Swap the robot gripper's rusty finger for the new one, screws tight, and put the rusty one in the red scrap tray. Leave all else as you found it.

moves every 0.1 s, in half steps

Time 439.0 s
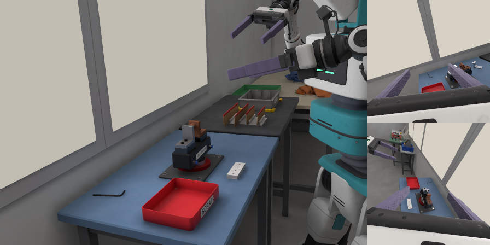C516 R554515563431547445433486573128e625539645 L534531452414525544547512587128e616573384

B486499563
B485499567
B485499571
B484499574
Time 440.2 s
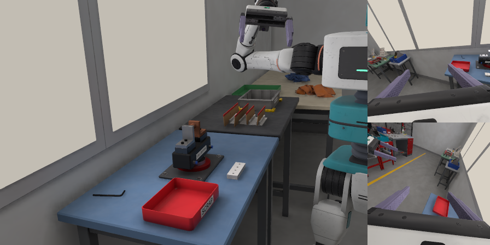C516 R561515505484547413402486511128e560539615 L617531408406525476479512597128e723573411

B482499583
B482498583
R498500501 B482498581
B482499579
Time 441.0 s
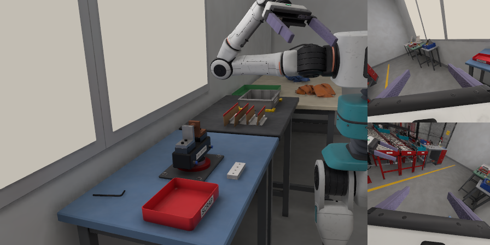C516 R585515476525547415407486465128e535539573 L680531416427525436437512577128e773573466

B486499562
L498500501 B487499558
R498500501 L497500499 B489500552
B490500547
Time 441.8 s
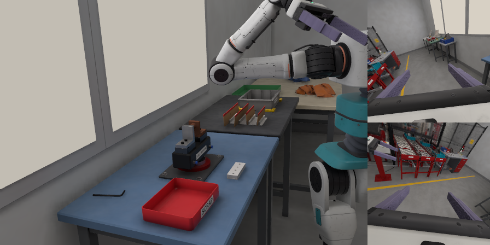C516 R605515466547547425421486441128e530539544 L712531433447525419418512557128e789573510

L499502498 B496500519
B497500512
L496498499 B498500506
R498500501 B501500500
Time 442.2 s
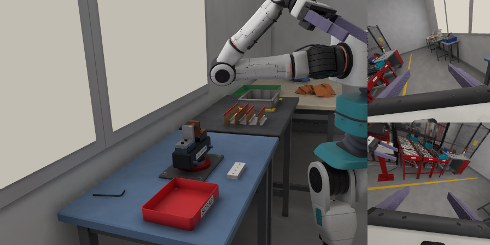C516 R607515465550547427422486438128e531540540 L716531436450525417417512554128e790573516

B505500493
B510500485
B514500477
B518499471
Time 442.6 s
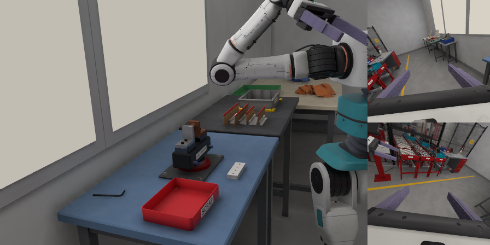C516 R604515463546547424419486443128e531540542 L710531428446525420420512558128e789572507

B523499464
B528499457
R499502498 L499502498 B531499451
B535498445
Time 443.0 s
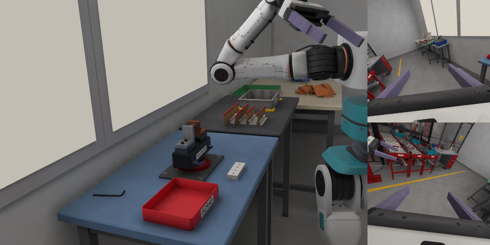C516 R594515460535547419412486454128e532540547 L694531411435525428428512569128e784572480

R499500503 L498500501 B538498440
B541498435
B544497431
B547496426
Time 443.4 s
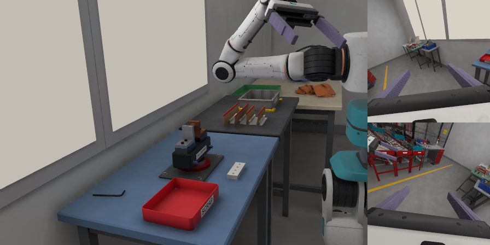C516 R578515458518547413405486473128e535540556 L667531389422525443444512582128e769573440

B549496423
L496500499 B550497421
L498500501 B551497419
B552496417
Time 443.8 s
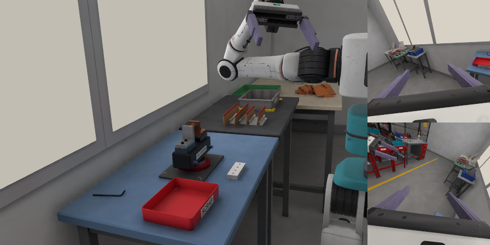C516 R559515460496547412401486497128e541540564 L628531371410525463465512593128e740572396

B553495416
B553496417
B552496418
B551496419
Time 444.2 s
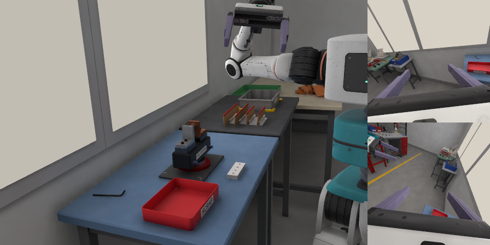C516 R541515466474547416403486522128e550540572 L585531363404525487490512599128e700573359

B550496420
B549497423
B547497426
B544497430
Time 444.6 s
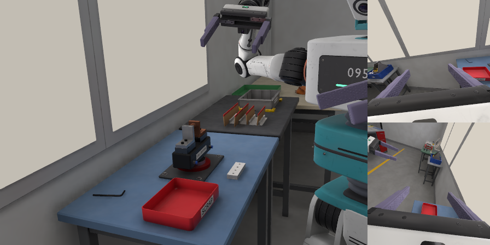C516 R525515476455547424411486544128e559540577 L545531366404525510513512598128e655572334

B541497434
B538498439
B535498445
B531499451
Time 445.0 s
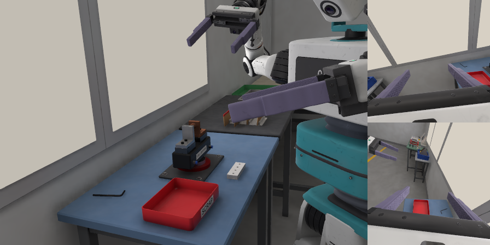C516 R515515486442547433420486559128e567540579 L515531374407525527530512595128e616572323

R500500500 L502498499 B528499457
B523499463
B519499470
L502500499 B514500477
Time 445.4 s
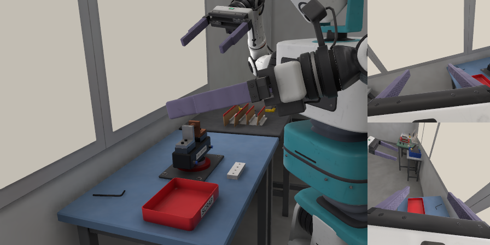C516 R510515493436547439427486567128e572540580 L498531381410525536540512591128e591572320

B510500484
R501500497 L504500499 B505500492
hold
hold
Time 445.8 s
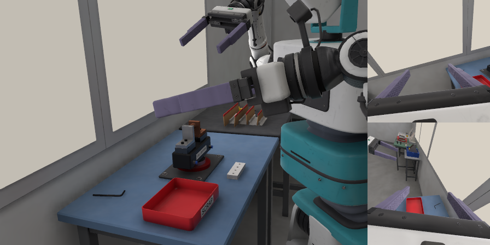C516 R510515494434547441428486568128e573540580 L495531383411525538542512590128e585573320

hold
hold
hold
R487512506507496502460
R471528516518490503460
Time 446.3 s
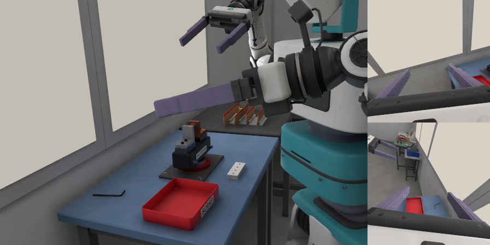C516 R509516494435548441428484567128e574540580 L496531383411525538542512590128e585573320

R449550525531484505460
R433568532540476508500
R421578534547470510500
R414582534552468511460
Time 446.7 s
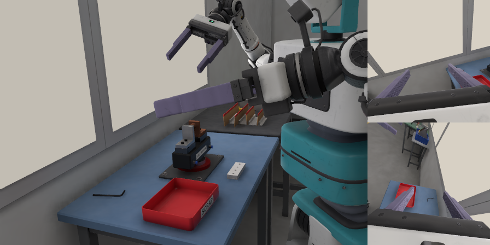C516 R495530501442561445419464546088e572538580 L495531383411525538542512590128e585573320

R411586529553464508460
R411588524554460506471
R413588517554454506500
R413588509552452504500
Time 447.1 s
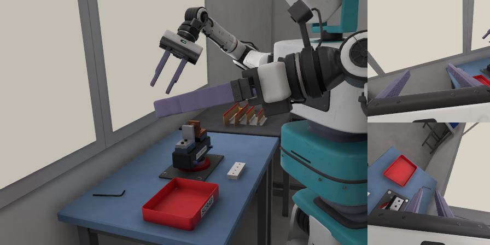C516 R476549506455578457413450501040e555534579 L495531383411525538542512590128e585573320

R414590500547450502500
R416592493546448500500
R420592488544446499500
R424592480541446497500e399504440 Le500498500
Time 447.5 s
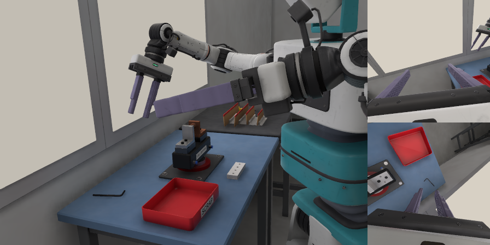C516 R458569505470591470423459452040e532534570 L495531383411525538542512590128e585573320

R428592473538446494500
R431590468534446493500
R435594460530446490500
R438596457528448489500
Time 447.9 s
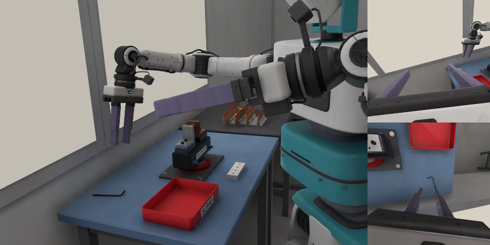C516 R443589499486598485448480417040e512537553 L495531383411525538542512590128e585572319

R443594453524450488500
R450592455520454489500
R461582462514464491500
R472570471511476494500
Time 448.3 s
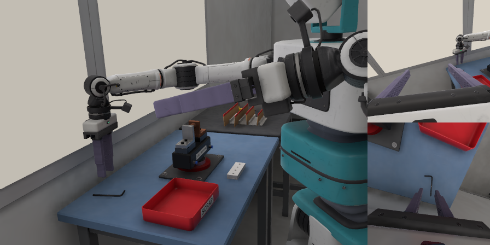C516 R433609490499600498478497402040e498542530 L495531383411525538542512590128e585572319

R484546484506486498500
R493526492
R496512499
R497504499
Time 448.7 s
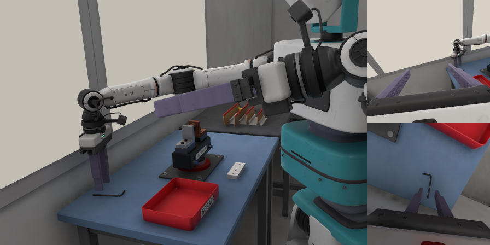C516 R431616488501600500484500401040e496545523 L495531383411525538542512590128e585572319

hold
hold
hold
hold
R500504500
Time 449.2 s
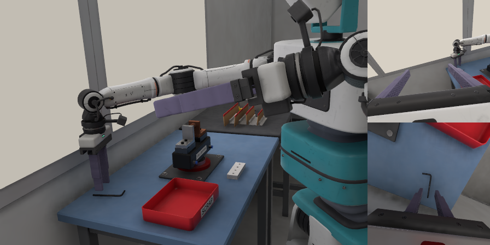C516 R430616488500600500484500401040e496545524 L495531383411525538542512590128e585573319

R500510500
R500518500
R500526500
R500528500
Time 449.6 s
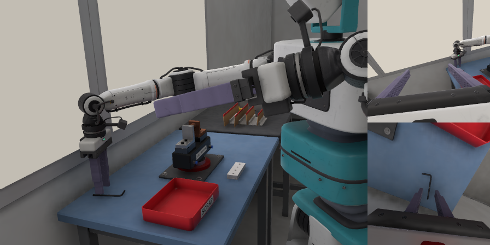C516 R430620488500600500484500401040e496546523 L495531383411525538542512590128e585573319

R499526498
R499520498
R500514500
R500506500
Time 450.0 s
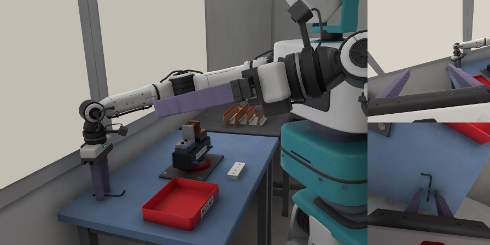C516 R430624488500600500484500401040e497548522 L495531383411525538542512590128e585573319

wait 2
R500502500500500500460 L500500500500500500460
L500500500500500500460
L500500500500500500460
L500500500500500500460
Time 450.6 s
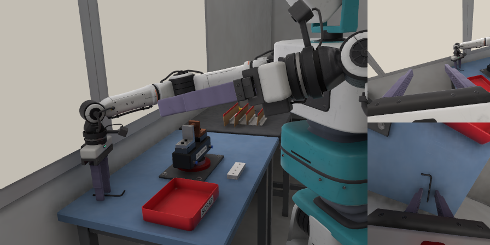C516 R430624488500600500484500401040e497548522 L496531383411525538542512590096e585573319

L500500500500500500460
L500500500500500500460
L498500501500500500460
L498500501500500500460
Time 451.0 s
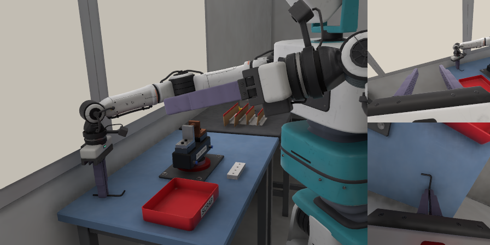C516 R430624488500600500484500401005e497548522 L496531383411525538542512590060e585572319

L500500500500500500470
hold
hold
hold
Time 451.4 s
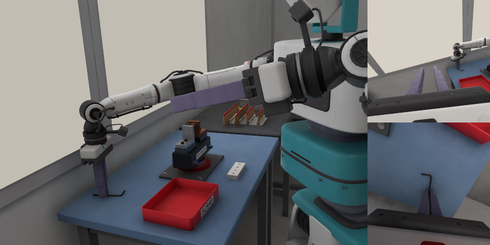C516 R430624488500600500484500401005e497548522 L496531383411525538542512590030e585573319

R500496500 L490502503504502494500
R500488500 L473504507513504483500
R503472497499504503500 L451504518524506469500e419482516
R508456493496508506500 L433504540531512452500e378466533
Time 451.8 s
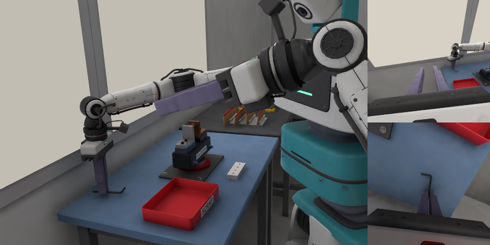C516 R431621488499600500483500401005e497547524 L490532384416532543545497589030e576570321

R515446482489520510500 L432506570527518439500e357442546
R529442467478536517500 L447506595515522434500
R543438452468550523500 L464510610503520436500
R551432437457558522500 L481516617489518440500
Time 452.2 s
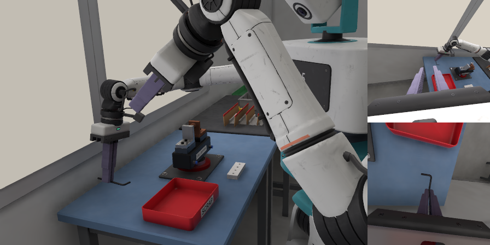C516 R438607479481597484456477413005e503545540 L477534407450563559547462580030e546554334

R552426427445562518500 L490528612482514451500
R550422419437560514500 L492536593482508464500
R550416414433554507500e545500555 L494538565487504479500
R551410412430546499500e536496541 L495530535495502491500
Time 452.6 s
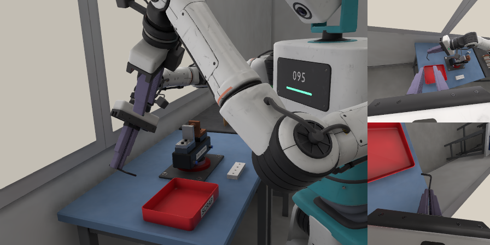C516 R449589462459580456430442458005e514545555 L476541425471580553543461582030e532542350

R551406412429538494500 L494518514499500498500
R555406415429530487500
R556406421429522481500
R557410429434516477500 L500500500
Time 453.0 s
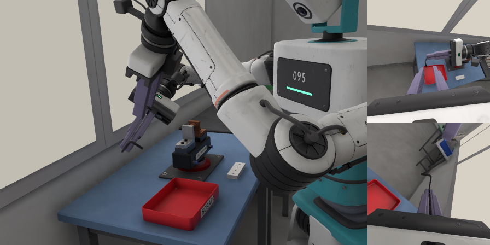C516 R460571446454557432421439502005e519545560 L475543426471580553543461582030e531542352

R552422439445508478500
R537444459461504483500
R522466476475502489500
R510486491
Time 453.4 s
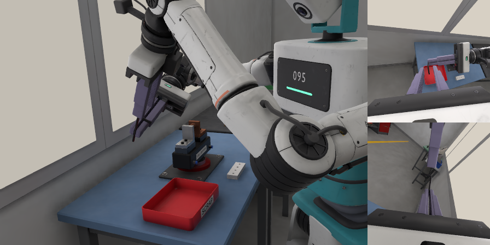C516 R468558436457540419415453523005e520547561 L475543426471580553543461582030e531543352

hold
R500502500
hold
R500500500
B500500499
B500500493
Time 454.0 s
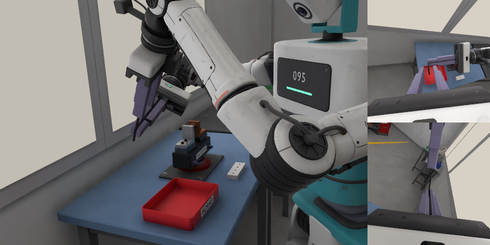C516 R468558436457539419414454523005e520547561 L475543426471580553543461582030e531543352

B500500484
B500500474
B501500465
R501500502 L501500502 B501500458
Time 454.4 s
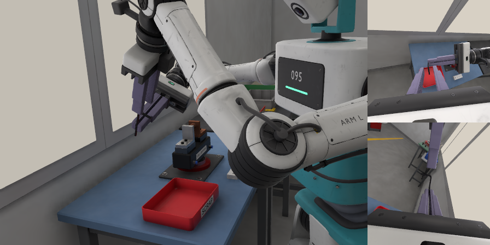C516 R468558448450539423417454531005e529547566 L474543437476580556550461577030e524543357

L499500503 B501500450
R501500502 B502500443
L501500502 B502500437
B502500432
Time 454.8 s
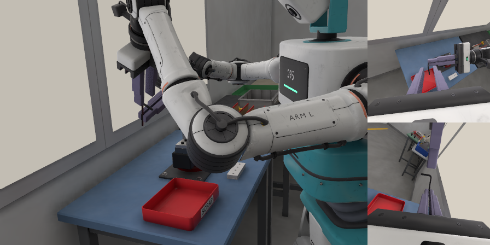C516 R469558471437539433424454545005e549547576 L473543459487580559563461567030e509543371

B502500427
R501500502 B502500423
L501500502 B502500421
B502500419
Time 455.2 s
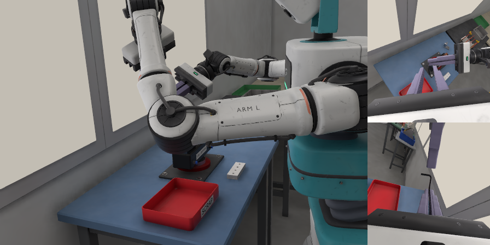C516 R477558500423539450436454562005e580547584 L478543488501580560577461551030e493543393

B502499419
B502499419
B502500421
B502500423
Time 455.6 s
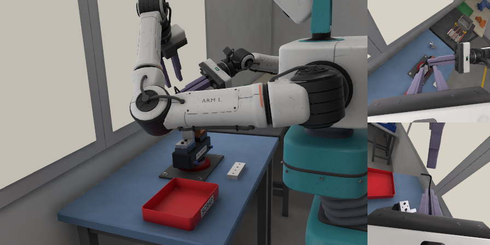C516 R493558528413539470453454575005e613547584 L491543516515580558587461531030e482543420

B502500427
B502500432
B501500437
B501500443
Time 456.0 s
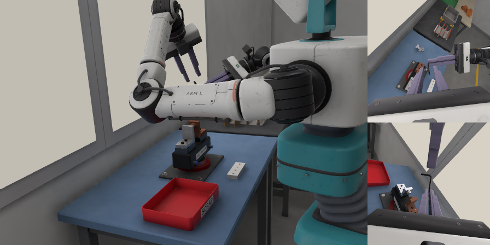C516 R511558548409539488470454583005e640547578 L507543536527580554591461512030e478542445

L499500498 B501500450
R497500499 B501500458
L497500499 B501500466
B501500475
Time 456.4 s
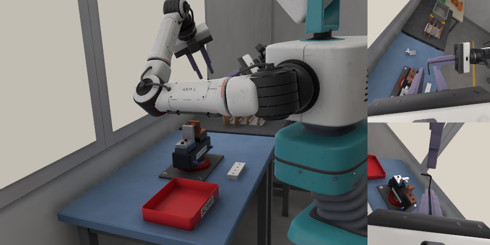C516 R523558557408539499480454586005e656547571 L517543546533580550592461501030e479543461

B501500484
R497500499 L497500499 B500500492
hold
hold
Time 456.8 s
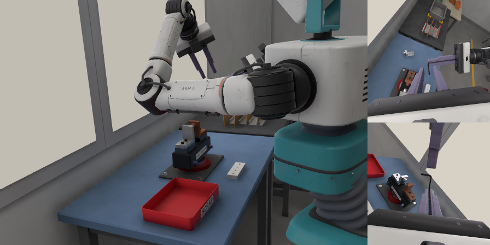C516 R525558558408539501482454587005e660548569 L519543548534580550592461499030e479543464

hold
hold
L501506504
L504512507
L509522514
